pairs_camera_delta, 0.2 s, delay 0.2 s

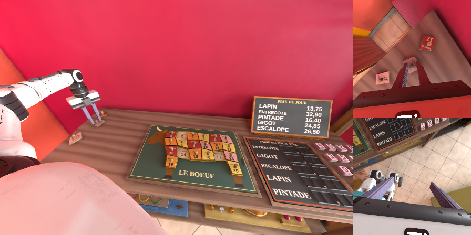R 465 216 47, 0 79 62, 81 36 -46, 128. L -474 16 698, 0 79 61, 64 -47 61, 28. Base. Head 36 38. Camera 468, 0 -79 -62

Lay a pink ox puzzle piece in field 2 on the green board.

L: position x=+0 y=+0 z=+0 grip=-28 | base forward=+0 left=+0 turn_left=+0.0 | head pan=-0.1 tilt=+0.0
